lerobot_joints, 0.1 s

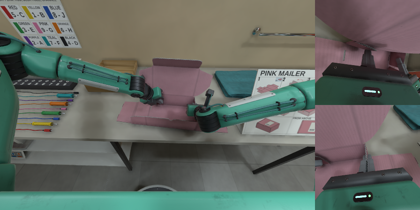R joints 101 44 -125 135 18 -83 114, 553 -198 57, 84 -8 -53, -9 -100 0, 2. L joints 107 25 -122 109 69 -30 98, 591 -18 45, 35 -51 -79, -10 -86 51, 0. Torso joints 520. Base. Head 0 47. Camera 131 0 511, 68 0 -73, 0 -100 0
{"right_j1.pos": 101.3, "right_j2.pos": 44.0, "right_j3.pos": -124.9, "right_j4.pos": 134.9, "right_j5.pos": 18.1, "right_j6.pos": -82.5, "right_j7.pos": 114.4, "right_grip.pos": 2, "left_j1.pos": 107.0, "left_j2.pos": 25.3, "left_j3.pos": -121.7, "left_j4.pos": 109.1, "left_j5.pos": 69.1, "left_j6.pos": -29.6, "left_j7.pos": 98.4, "left_grip.pos": 0, "t1.pos": 519.7, "forward.pos": 0.0, "left.pos": 0.0, "turn_left.pos": 0.0, "pan.pos": 0.0, "tilt.pos": 47.0}

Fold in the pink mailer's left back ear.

{"right_j1.pos": 100.5, "right_j2.pos": 43.9, "right_j3.pos": -125.4, "right_j4.pos": 134.2, "right_j5.pos": 17.8, "right_j6.pos": -81.7, "right_j7.pos": 114.4, "right_grip.pos": 0, "left_j1.pos": 106.9, "left_j2.pos": 25.2, "left_j3.pos": -121.7, "left_j4.pos": 108.9, "left_j5.pos": 68.9, "left_j6.pos": -29.8, "left_j7.pos": 98.8, "left_grip.pos": 0, "t1.pos": 518.9, "forward.pos": 0.0, "left.pos": 0.0, "turn_left.pos": 0.0, "pan.pos": 0.0, "tilt.pos": 47.0}
